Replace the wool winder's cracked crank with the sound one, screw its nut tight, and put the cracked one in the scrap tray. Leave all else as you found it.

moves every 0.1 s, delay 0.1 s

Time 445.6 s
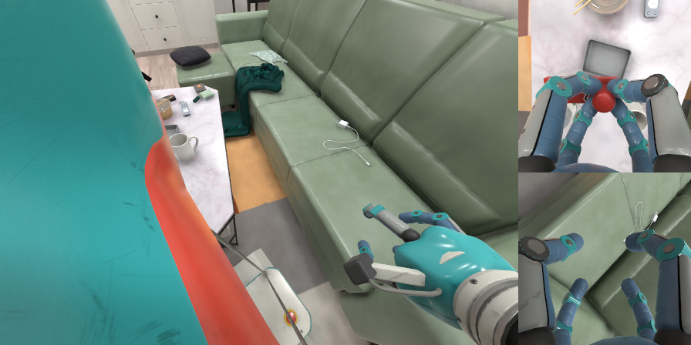C553 R550563267510576564578454543056t500465623i534500623m500534623r466500623e527545167 L391566407487596526543482588013t500512619i513500620m500486621r487500619e413462349 E554554

R499522500e499520501 L500521500t501473478i464503469m502539459r538502452e500518500
R499521500e499520501 L499520500t501473478i464503469m502539459r538502452e500517500
R500520500e499520502 L500520500t501473478i464503469m502539459r538502452e500517500
R500521499e499520501 L500522500500500501500t501473478i464503469m502539459r538502452e500519500
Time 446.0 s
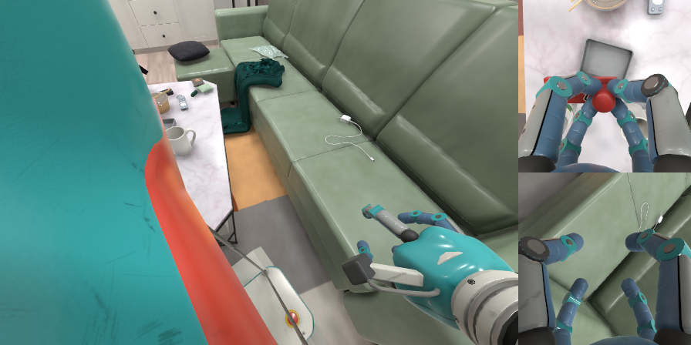C553 R550563267510576564578454543056t500465623i534500623m500534623r466500623e526544167 L391566407487596525543482588013t500512619i513500620m500486621r487500619e414462349 E554554

R500521499e499520501 L500522500t501473478i464503469m502539459r538502452e500518500
R500521500e498520502 L499520499t501473478i463503469m502539459r538502452e500517500
R500521500e498520502 L499520500t501473478i463503469m502539459r538502452e500517500
R500522500e499520501 L500522500t501473478i463503469m502539459r538502452e500519500
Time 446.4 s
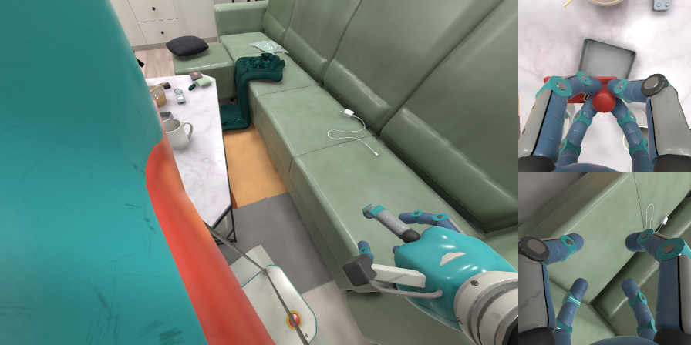C553 R550563267510576564578454543056t500465623i534500623m500534623r466500623e525544167 L391566407486596525543483588013t500512619i513500620m500486621r487500619e414461349 E554554

R500522500e499520501 L500522500t501473478i463503468m502539459r538502452e500519500
R500522500e499520501 L500521500t501473478i463503468m502539459r538502452e501518501
R500521499e498520501 L499520500t501473478i463503468m502539459r538502452e501517501
R500522499e498520501 L500521500t501473478i463503468m502539459r538502452e501518501
